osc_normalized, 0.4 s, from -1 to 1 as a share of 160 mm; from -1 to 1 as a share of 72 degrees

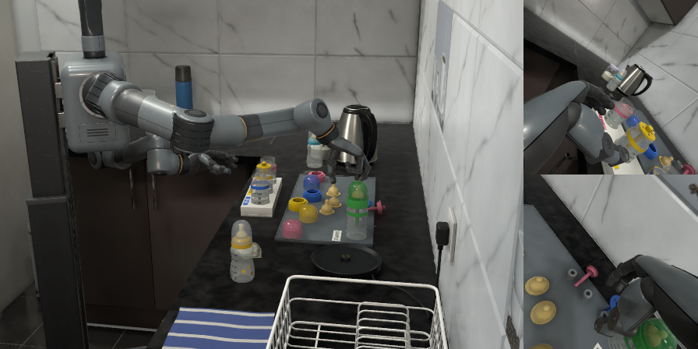R 711 -295 138, 0 1 -100, 100 -3 0, 57, tips 16 10 123, 27 83 124, 6 84 124, -13 40 67. L 428 -19 109, 89 -36 -26, -38 -93 0, 68, tips 16 -4 124, 27 -88 125, 6 -89 125, -13 -40 67. Base. Camera 124 -1929 727, 20 93 -32, 98 -21 -1

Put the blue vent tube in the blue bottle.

[0.212, -0.274, -0.077, -0.003, 0.000, 0.009, -0.18, 0.000, 0.000, 0.000, 0.000, 0.000, 0.000, 0.000, 0.000, 0.000, 0.000, 0.000, 0.000, 0.000, 0.000, 0.000, 0.000, 0.000, 0.000, -0.42, 0.000, 0.000, 0.000, 0.000, 0.000, 0.000, 0.000, 0.000, 0.000, 0.000, 0.000, 0.000, 0.000, 0.000, 0.000]
